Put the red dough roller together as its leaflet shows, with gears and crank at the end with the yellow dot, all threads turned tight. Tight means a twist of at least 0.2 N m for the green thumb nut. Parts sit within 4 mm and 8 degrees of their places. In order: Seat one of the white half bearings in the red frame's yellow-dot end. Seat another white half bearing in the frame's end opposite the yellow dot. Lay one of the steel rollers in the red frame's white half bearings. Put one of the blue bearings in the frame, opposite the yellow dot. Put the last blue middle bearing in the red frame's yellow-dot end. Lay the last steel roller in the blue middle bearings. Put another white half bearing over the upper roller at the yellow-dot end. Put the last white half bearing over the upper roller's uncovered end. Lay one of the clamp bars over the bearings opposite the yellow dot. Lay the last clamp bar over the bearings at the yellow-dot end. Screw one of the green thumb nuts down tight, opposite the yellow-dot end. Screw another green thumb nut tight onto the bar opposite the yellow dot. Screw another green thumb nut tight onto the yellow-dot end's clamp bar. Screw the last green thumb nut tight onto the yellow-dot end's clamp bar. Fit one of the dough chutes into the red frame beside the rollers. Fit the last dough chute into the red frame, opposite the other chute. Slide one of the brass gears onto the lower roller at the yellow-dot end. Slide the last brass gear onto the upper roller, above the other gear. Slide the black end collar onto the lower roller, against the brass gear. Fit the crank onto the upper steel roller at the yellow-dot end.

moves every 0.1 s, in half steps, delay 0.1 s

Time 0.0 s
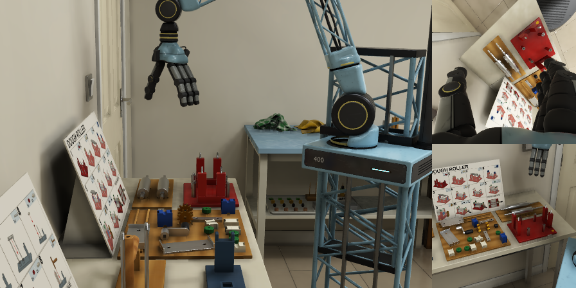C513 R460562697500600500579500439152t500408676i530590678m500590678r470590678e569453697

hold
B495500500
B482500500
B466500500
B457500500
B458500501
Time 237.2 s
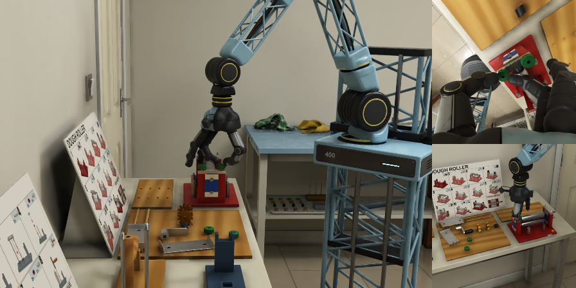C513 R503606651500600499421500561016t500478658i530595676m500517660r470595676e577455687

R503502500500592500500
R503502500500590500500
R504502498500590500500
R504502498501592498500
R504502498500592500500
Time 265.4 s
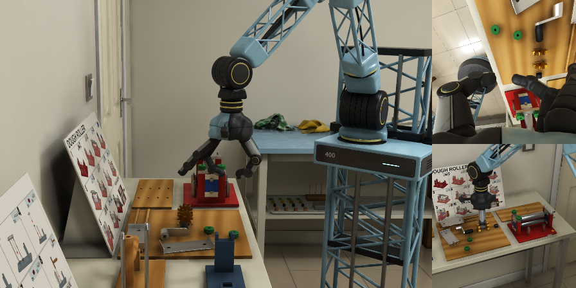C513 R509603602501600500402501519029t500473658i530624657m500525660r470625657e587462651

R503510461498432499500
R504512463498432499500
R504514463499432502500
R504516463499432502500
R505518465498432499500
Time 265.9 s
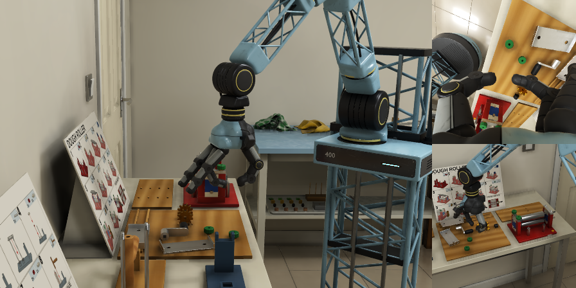C513 R510606592500600501410501457029t500473658i530624657m500525660r470625657e581465649

R504520466498432499500
R503530468500432500500
R504538466499432502500
R503548468499440502500
R502558477498452499500
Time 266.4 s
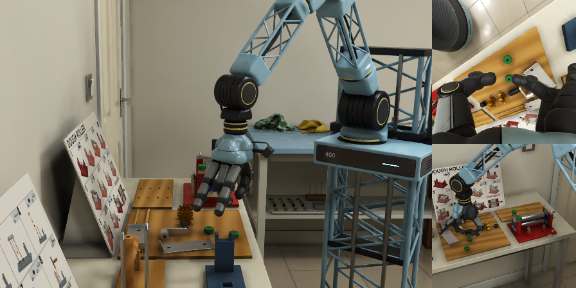C513 R511614583500600501453501412029t500473658i530624657m500525660r470625657e574470647

R501556484498470499500
R500548493
R501530498499498502500
R502516501
R500508500
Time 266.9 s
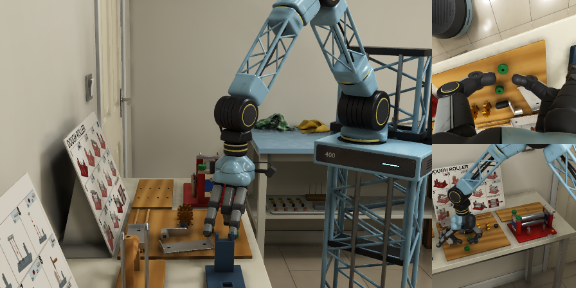C513 R511626580500600500470501405029t500473658i530624657m500525660r470625657e567476642

R500504500500500500500
hold
hold
hold
R502508501500502500500
R500518503500504500500
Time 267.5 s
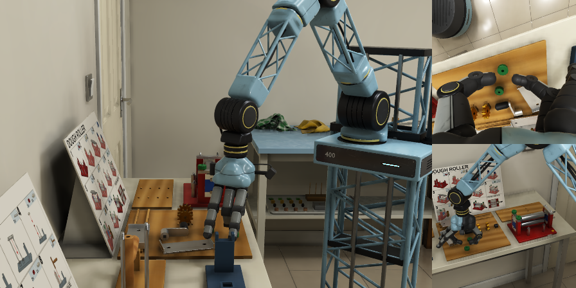C513 R511627580500600500470500405029t500473658i530624657m500525660r470625657e567477642

R499526502500504500500
R498526499
R500520500
R502514501
hold
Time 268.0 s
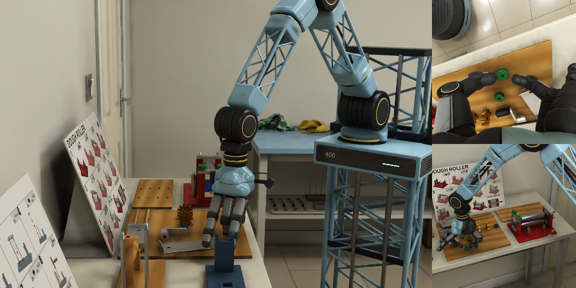C513 R511632580500600500468501405029t500473658i530624657m500525660r470625657e565479639

R500502500
Rt500502500m500499500
R500500500t500505500m500495500
Rt500505500
Rt500504500m500495500
Rt500503500m500495500
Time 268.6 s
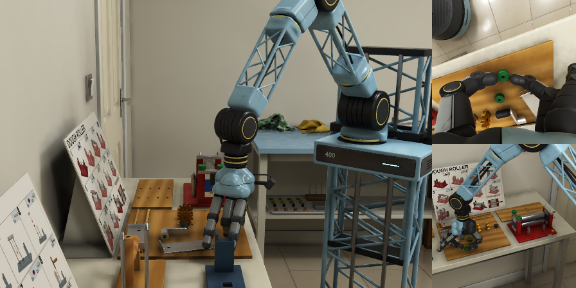C513 R511633580500600500468500405021t500477658i530624657m500521660r470625657e565480639

Rt500503500m500495500
Rt500498500m500500501
Rt500500498i500499501m500497498r500499501
Rt500502498i500495504m500495497r500493506
Rt500505497i500493506m500491496
Rt500506498i500492506m500492497r500492506
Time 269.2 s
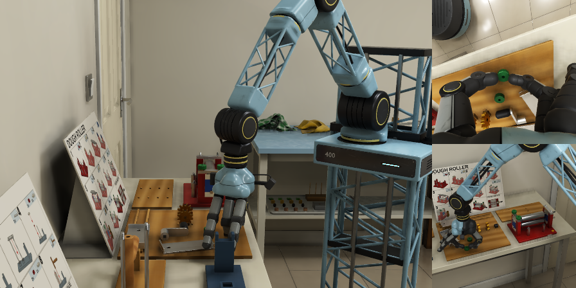C513 R511633580500600500468500405018t500477658i530624657m500518660r470624657e565480639

Ri500492506r500492506
Ri500492506r500492506
Ri500492505r500492505
Ri500492505r500492505
R500498500i500492505r500492505
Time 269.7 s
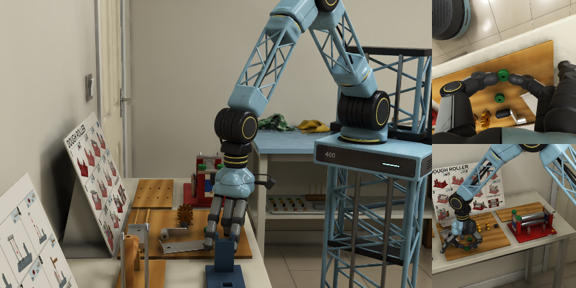C513 R511633580500600500468500405018t500477658i530611667m500518660r470610668e565480639

R500486500i500492505r500492505
R499468502i500492504r500492504
R500448507500498500500i500491504
R499432519500494500500r500496502
R497428539500484500500r500496501
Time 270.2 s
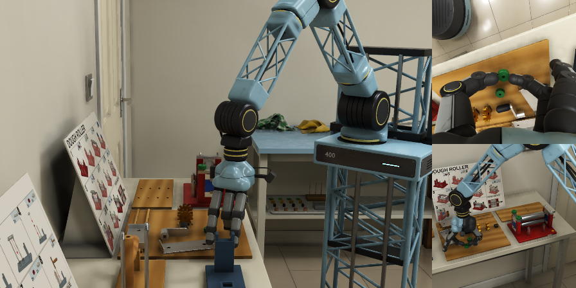C513 R511627581500600500468500405018t500478658i530598674m500519661r470598675e567477642

R494430561500474500500
R491446579500462500500
R491460589501454498500
R492470592501448498500
R491474594501446498500
